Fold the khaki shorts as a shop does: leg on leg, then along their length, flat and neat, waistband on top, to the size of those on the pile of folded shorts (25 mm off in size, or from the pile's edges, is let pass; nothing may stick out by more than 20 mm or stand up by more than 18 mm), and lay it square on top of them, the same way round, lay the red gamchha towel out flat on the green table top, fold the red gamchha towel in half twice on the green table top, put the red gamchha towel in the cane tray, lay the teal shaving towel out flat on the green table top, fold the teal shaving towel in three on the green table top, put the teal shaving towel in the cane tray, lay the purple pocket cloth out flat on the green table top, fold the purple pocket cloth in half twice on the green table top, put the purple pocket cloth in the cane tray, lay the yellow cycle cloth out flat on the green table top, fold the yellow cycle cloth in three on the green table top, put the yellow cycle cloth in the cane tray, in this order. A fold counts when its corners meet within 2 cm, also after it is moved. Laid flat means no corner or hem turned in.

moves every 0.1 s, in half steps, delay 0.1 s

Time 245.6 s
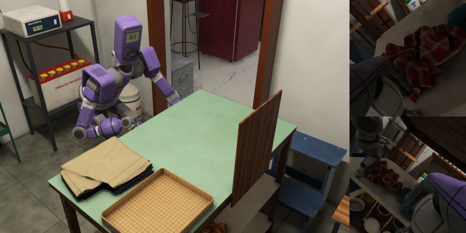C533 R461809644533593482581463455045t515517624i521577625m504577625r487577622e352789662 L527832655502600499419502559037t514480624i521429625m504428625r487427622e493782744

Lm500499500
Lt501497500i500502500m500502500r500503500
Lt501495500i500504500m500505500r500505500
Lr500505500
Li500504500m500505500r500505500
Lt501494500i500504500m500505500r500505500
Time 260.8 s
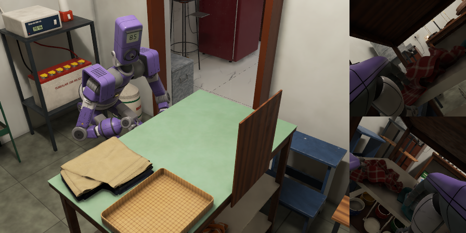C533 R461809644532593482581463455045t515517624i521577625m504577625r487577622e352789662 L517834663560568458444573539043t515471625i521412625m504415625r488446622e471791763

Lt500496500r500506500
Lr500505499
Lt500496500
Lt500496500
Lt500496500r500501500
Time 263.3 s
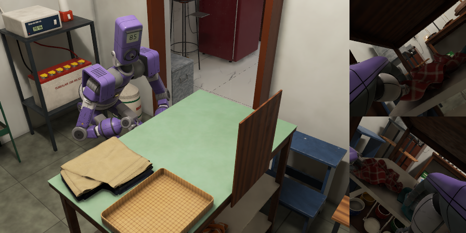C533 R461809644533593482581463455045t515517624i521577625m504577625r487577622e352789662 L511826668558571459443571541000t517433616i521423625m504427624r487427621e471789771

L479474513502504506500
L481476513502502506500
L483480511502502504500
L488484507502502502500
hold
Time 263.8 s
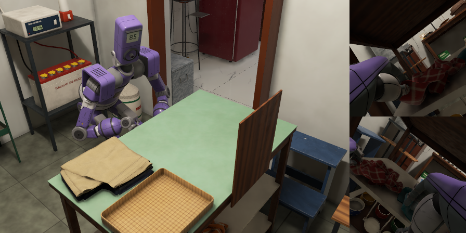C533 R461809644532593482581463455045t515517624i521577625m504577625r487577622e352789662 L507821671554574459441568544000t517433616i521423625m504427624r487427621e471787776

L498498500502500502500
L500500500
L500498500500500500500
hold
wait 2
L494496504504500506500
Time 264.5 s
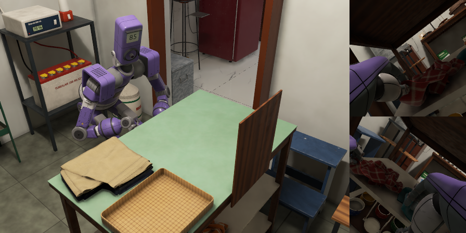C533 R461809644532593482581463455045t515517624i521577625m504577625r487577622e352789662 L506820671553574460441567545000t517433616i521423625m504427624r487427621e471787777

L489490511509502512500
L481482519513504517500
L475478524517506521500
L473476524520506525500
L475478524520506525500e531482512
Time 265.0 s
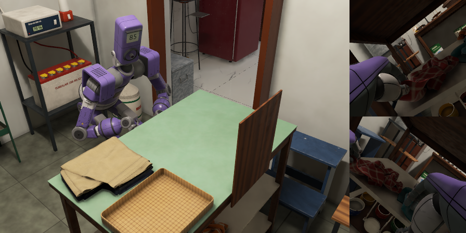C533 R461809644533593482581463455045t515517624i521577625m504577625r487577622e352789662 L501817676541585467434553553000t517433616i521423625m504427624r487427621e474784781

L477480519520506525500e532484504
L477482517522504525500e530488496
L479482517522502525500
L481486515522500525500
L483486515522500527500
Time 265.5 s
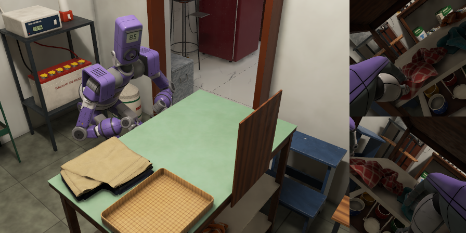C533 R461809644533593482581463455045t515517624i521577625m504577625r487577622e352789662 L495813681521596482427527563000t517433616i521423625m504427624r487427621e481781780

L485488513522500525500
L488490509517500521500t502488492
L492494504513500515500
L496496504
L500498502502500502500
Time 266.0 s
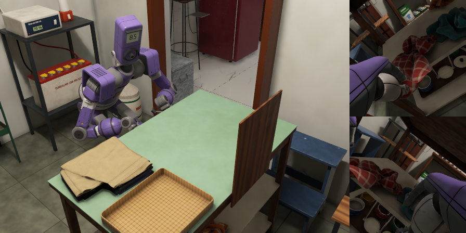C533 R461809644532593482581463455045t515517624i521577625m504577625r487577622e352789662 L491810684503600497425504566000t517433616i521423625m504427624r487427621e484782775

hold
hold
hold
R500496500 L500496500
R500486500e501492518 L500486500e484496499
R500474500500500498500e500480530 L500474500e472488500
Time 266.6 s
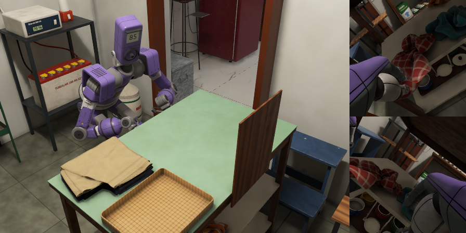C533 R461807644532593482581463455045t515517624i521577625m504577625r487577622e352788663 L491809685503600498424504565000t517433616i521423625m504427624r487427621e483782775

R500464500e500468532 L500466500e466478500
R500458500e502462526 L500458500e468470498
R500448500e505458522 L500448498e470466496
R500446500e505458518 L500446500e474464496
R500450500e505458516 L500448500e476462497
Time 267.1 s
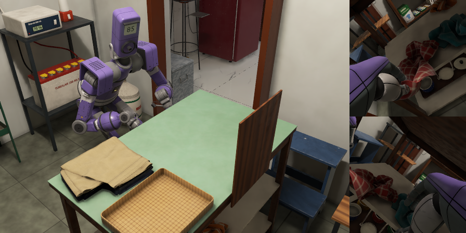C533 R461795644533592482581462455045t515517624i521577625m504577625r487577622e353779670 L491797685503600497425504566000t517433616i521423625m504427624r487427621e475774774

R500456500e503458514 L500456500500500498500e478460499
R500456500e501458512 L500458500e482460501
R500458500e501458512 L500460500e484460501
R500458500e501458510 L500458500e484460499
R500456500e503458510 L500454500e484460497
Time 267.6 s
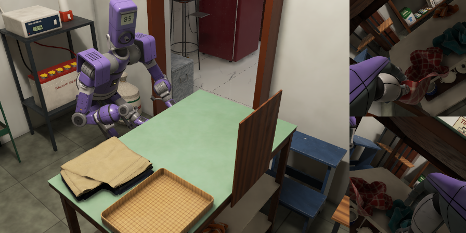C533 R461784644533593482581462455045t515517624i521577625m504577625r487577622e353768673 L491785684504600497425505565000t517433616i521423625m504427624r487427621e470764773

R500458500e502460508 L500458500e484462499
R502458500e502460508 L500458500e486462497
R500460500e502460508 L500460500e486462499
R500458500e501460510 L500458500e488462497
R500460500e502462508 L500460500e488464497
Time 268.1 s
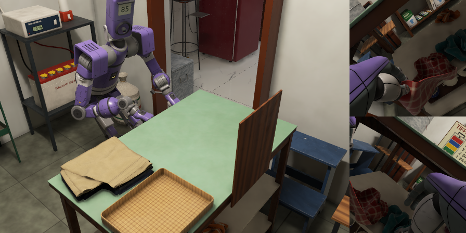C533 R461773644533593482581462455045t515517624i521577625m504577625r487577622e354757675 L491774685504600497425505566000t517433616i521423625m504427624r487427621e467754773

R500460500e502462508 L500458500e488464495
R500460500e502462508 L500460500e488464497
R500458500e502462508 L500458500e488464495
R500458500e502462508 L500460500500500502500e486466495
R500460500e502462508 L500460500e486466495
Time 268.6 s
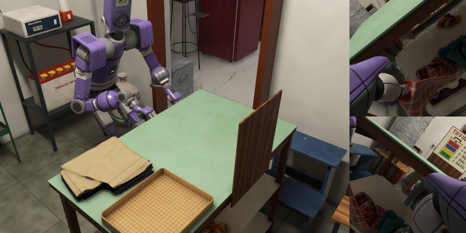C533 R461762644533593482581462455045t515517624i521577625m504577625r487577622e355748677 L491764684503600497425504566000t517433616i521423625m504427624r487427621e463745772

R500458500e503462510 L500458500e484466495
R500464500e503462512 L498462500e482466495
R500472500e501462514 L498470500e480466497
R498482500e501472512 L500482502e480478497
Re501490510 Le482494495
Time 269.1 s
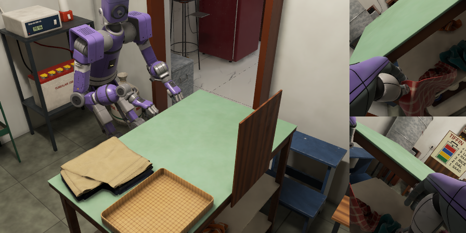C533 R461754644533593482581462455045t515517624i521577625m504577625r487577622e355738680 L491755685503600497425504565000t517433616i521423625m504427624r487427621e459736771

hold
hold
L500498500500500500500
hold
hold
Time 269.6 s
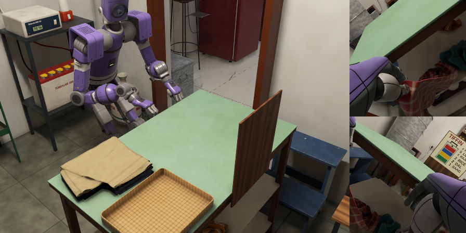C533 R461754644533593482581462455045t515517624i521577625m504577625r487577622e355739680 L491755685503600498425504565000t517433616i521423625m504427624r487427621e457737771

hold
hold
hold
hold
L500484500
L498466500502500502500
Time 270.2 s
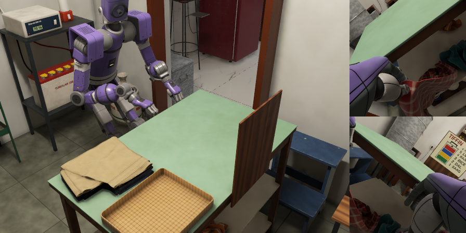C533 R461754644533593482581462455045t515517624i521577625m504577625r487577622e355739680 L491754685503600498425504565000t517433616i521423625m504427624r487427621e458737770

L496448502504500504500
L494436502504500506500
L494428504504500506500
L494426504504500506500
L494432502504500504500
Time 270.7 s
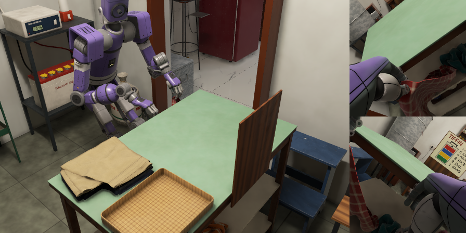C533 R461754644533593482581462455045t515517624i521577625m504577625r487577622e355739680 L490738686499600501424498565000t517433616i521423625m504426624r487427621e464736760

L494436498502502504500e572468468
L494434496502502504500e653414507
L498432502504500504500e686368525
L501432510506498506500e659354517
L496430508504500508500e614366501
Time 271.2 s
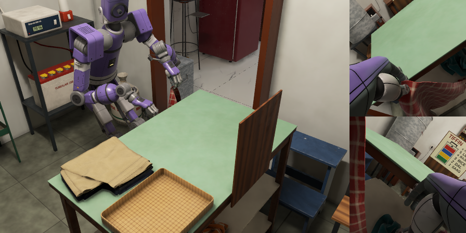C533 R461754644533593482581462455045t515517624i521577625m504577625r487577622e355738680 L488721686496600504425494566000t517433616i521423625m504426624r487427621e496713758

L494428506504500506500e582386493
L494424504e563390488
L496426504e545402489
L496428504e533412490
R500500502 L494426504e527416490
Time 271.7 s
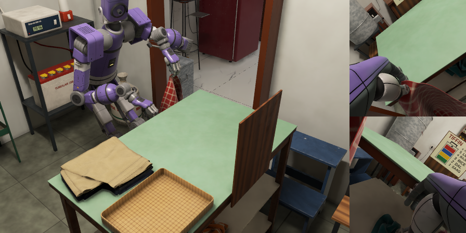C533 R461754644533593482581462455045t515517624i521577625m504577625r487577622e355738680 L487703688494600506425492566000t517433616i521423625m504426624r487427621e511687756

L494424502498500502500e521416491
L494426502e516420493
L496426504e512418501
L496426504e506412504
L496426504e500412504
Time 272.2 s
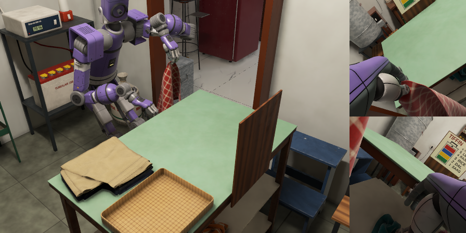C533 R461754644533593482581462455045t515517624i521577625m504577625r487577622e355738681 L486684689494600506425492566000t517433616i521423625m504426624r487427621e515665755

L494426504e499416510
L494428504e491416513
L496428504e487418515
L496426502e483420515
L496434502e483432517
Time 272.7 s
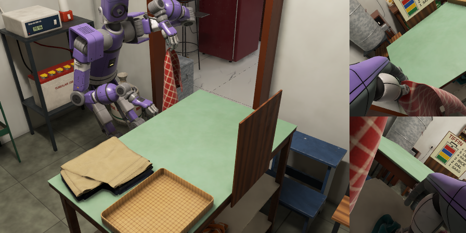C533 R461754644533593482581462455045t515517624i521577625m504577625r487577622e355738681 L484665690494600506425491565000t517433616i521423625m504426624r487427621e513643758

L496448502e485448515
L498466502e489466511
Le494484506
L500496500
hold
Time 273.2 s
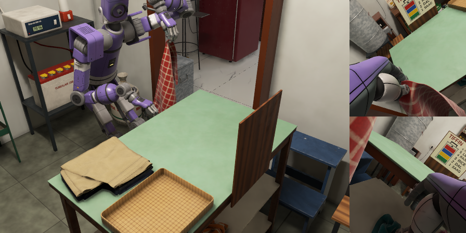C533 R461754644533593482581462455045t515517624i521577625m504577625r487577622e355738681 L484657690493600506425491566000t517433616i521423625m504426624r487427621e510635760

hold
hold
hold
hold
hold
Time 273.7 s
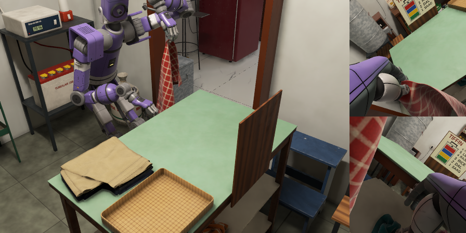C533 R461754644533593482581462455045t515517624i521577625m504577625r487577622e355738680 L484657690493600506425491565000t517433616i521423625m504426624r487427621e510636760

hold
hold
hold
hold
hold
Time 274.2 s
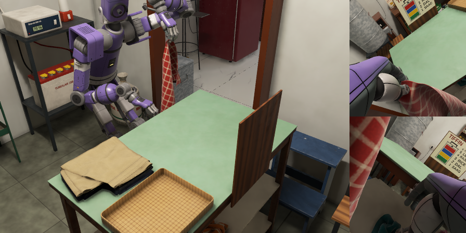C533 R461754644533593482581462455045t515517624i521577625m504577625r487577622e355738680 L484657690493600506425491566000t517433616i521423625m504426624r487427621e510636760

hold
hold
hold
hold
hold
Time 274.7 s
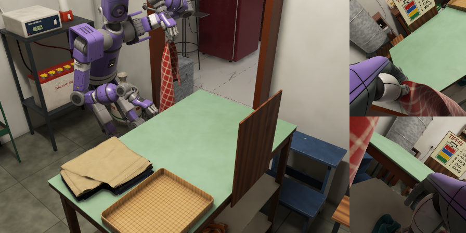C533 R461754644533593482581462455045t515517624i521577625m504577625r487577622e355738681 L484657690493600506425491566000t517433616i521423625m504426624r487427621e510636760

hold
hold
hold
hold
hold
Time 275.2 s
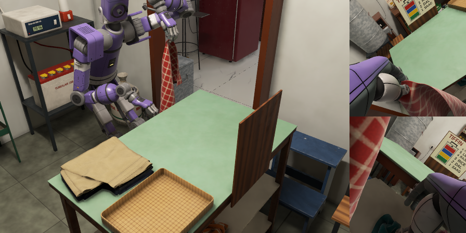C533 R461754644533593482581462455045t515517624i521577625m504577625r487577622e355738681 L484657690493600506425491566000t517433616i521423625m504426624r487427621e510636760

hold
hold
hold
hold
hold
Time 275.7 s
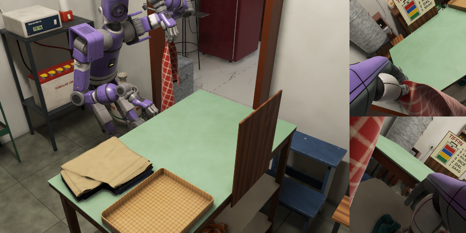C533 R461754644533593482581462455045t515517624i521577625m504577625r487577622e355738681 L484657690493600506425491566000t517433616i521423625m504426624r487427621e510636760

hold
hold
hold
hold
hold
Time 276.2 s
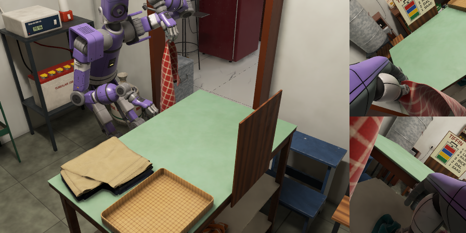C533 R461754644533593482581462455045t515517624i521577625m504577625r487577622e355738681 L484657690493600506425491566000t517433616i521423625m504426624r487427621e510636760

hold
hold
hold
hold
hold
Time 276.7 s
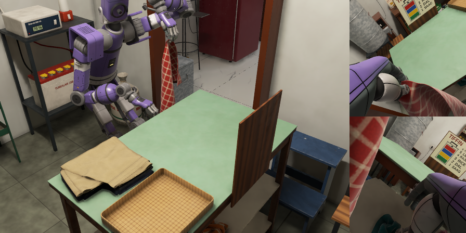C533 R461754644533593482581462455045t515517624i521577625m504577625r487577622e355738681 L484657690493600506425491566000t517433616i521423625m504426624r487427621e510636760

hold
hold
hold
hold
hold
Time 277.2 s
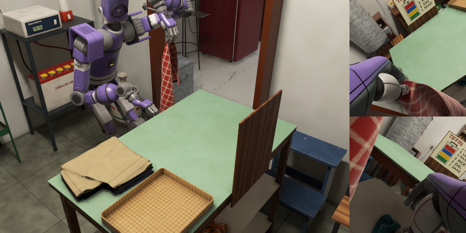C533 R461754644533593482581462455045t515517624i521577625m504577625r487577622e355738681 L484657690493600506425491566000t517433616i521423625m504426624r487427621e510636760

hold
hold
hold
hold
hold
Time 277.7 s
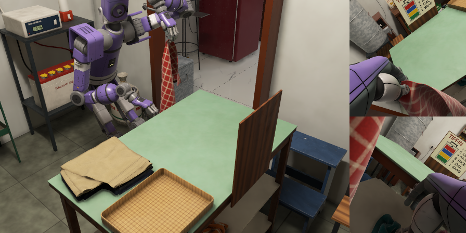C533 R461754644533593482581462455045t515517624i521577625m504577625r487577622e355738681 L484657690493600506425491566000t517433616i521423625m504426624r487427621e510636760

hold
hold
hold
hold
hold
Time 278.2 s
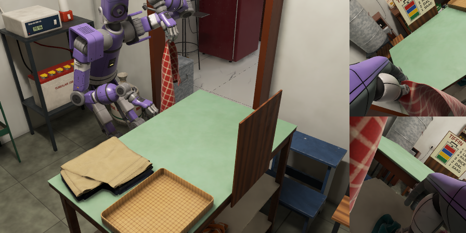C533 R461754644533593482581462455045t515517624i521577625m504577625r487577622e355738681 L484657690493600506425491566000t517433616i521423625m504426624r487427621e510636760

hold
hold
hold
hold
hold
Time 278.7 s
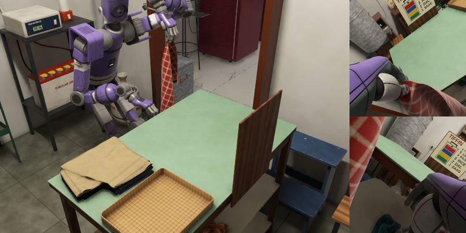C533 R461754644533593482581462455045t515517624i521577625m504577625r487577622e355738681 L484657690493600506425491566000t517433616i521423625m504426624r487427621e510636760

hold
hold
hold
hold
hold
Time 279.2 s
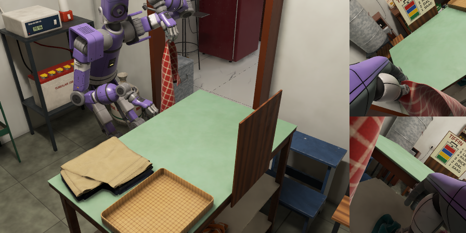C533 R461754644533593482581462455045t515517624i521577625m504577625r487577622e355738681 L484657690493600506425491566000t517433616i521423625m504426624r487427621e510636760

hold
hold
hold
hold
hold
hold
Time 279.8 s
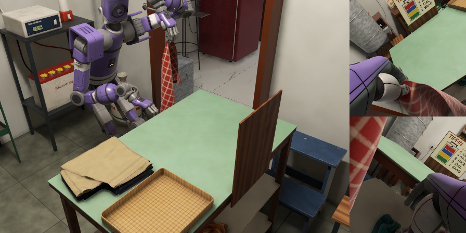C533 R461754644533593482581462455045t515517624i521577625m504577625r487577622e355738681 L484657690493600506425491566000t517433616i521423625m504426624r487427621e510636760

hold
hold
hold
hold
hold
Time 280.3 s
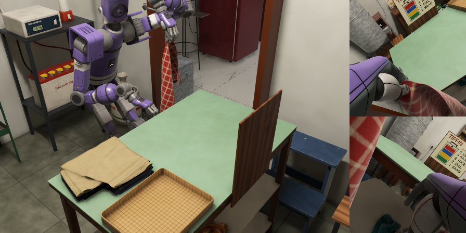C533 R461754644533593482581462455045t515517624i521577625m504577625r487577622e355738681 L484657690493600506425491566000t517433616i521423625m504426624r487427621e510636760

hold
hold
Re497498478
Re486492441
Re483484411 L500500500
Re486476401
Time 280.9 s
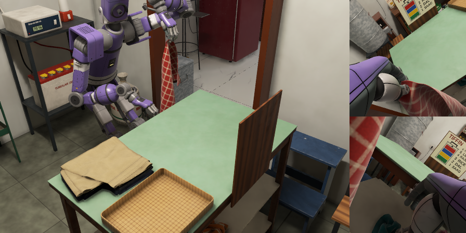C533 R461754644533593482581462455045t515517624i521577625m504577625r487577622e353737670 L484657690493600506425491566000t517433616i521423625m504426624r487427621e510636760

Re492470402
Re498464404
Re503460410
Re509458413
Re515456417
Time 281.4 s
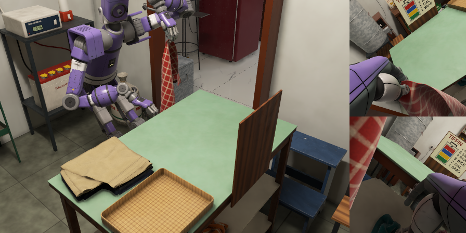C533 R461754644533592481581462455045t515517624i521577625m504577625r487577622e352728647 L484657690494600506425491566000t517433616i521423625m504426624r487427621e510636760

Re519454423
R492500496502504500500t500494500i500506500m500506500r501506500e507466449
R482504493504508498500t500490500i500509500m500510500r501509500e489480481 L498500498500498500500e496488502
R467506492506512496500 L494502496500494500500e494484500
R455508489508518494500 L492502494500490500500e492478498
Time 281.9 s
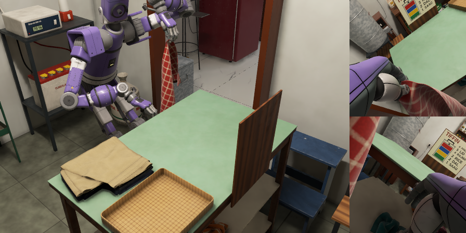C533 R458754643534592482578462450061t515509624i521584625m504585625r488585622e351721637 L484657690493600506424491564000t517433616i521423625m504426624r487427621e510634760

R449512485510520493500i500502500m500501500 L492504492500490500500
R451512485510522491500 L491502490500490498500
R451512487510522491500 L491504490500490498500
R453512491508522494500 L491504490498492498500
R455512493508522494500 L489504491498492500500
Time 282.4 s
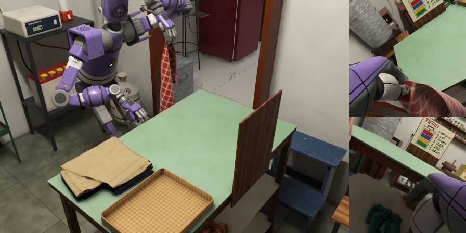C533 R445757640537591483564462433064t515507624i521586625m504586625r488586622e339718641 L481658688494600505418492557000t517433616i521423625m504426624r487427621e508631757

R462512496508522492500 L489504491500490500500
R464514498510522491500 L487504489500490500500
R466514504510522491500 L487504487500490500500
R472514508510522491500e485506525 L487504487500490498500
R477514513510522491500 L487504487500488498500
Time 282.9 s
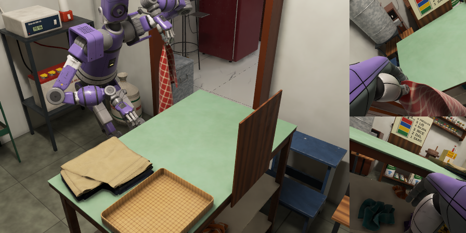C533 R436760640541590483546464419064t515507624i521586625m504586625r488586622e332718648 L478659685494600504414493550000t517433616i521423625m504426624r487427621e507628751

R479514515510520491500 L487504487498484498500
R479514517510520491500 L485506485498482498500
R479514517509520489500 L483506483500482498500e484478469
R479514517509520487500 L481508481500482498500e480472471
R481516519509520489500 L479506481500482498500e474466473
